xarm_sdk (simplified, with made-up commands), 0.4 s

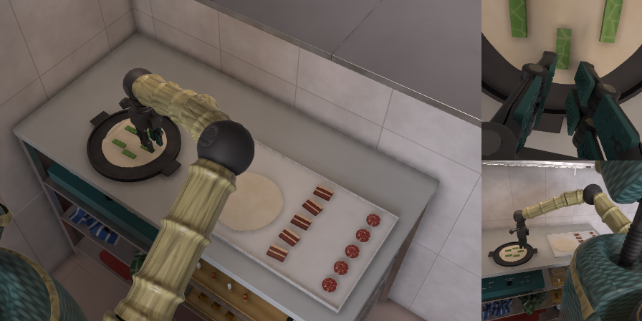R 736 240 64, 0 0 -100, 98 -21 0, 22. Camera -16 -600 1340, 51 35 -78, 55 -83 -1
arm.set_servo_cartesian([736.1, 240.1, 63.9, -179.9, 0.3, 77.7])
arm.set_gripper_position(165)

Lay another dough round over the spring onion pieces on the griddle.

arm.set_servo_cartesian([736.3, 169.9, 71.5, -179.6, 0.3, 59.9])
arm.set_gripper_position(167)
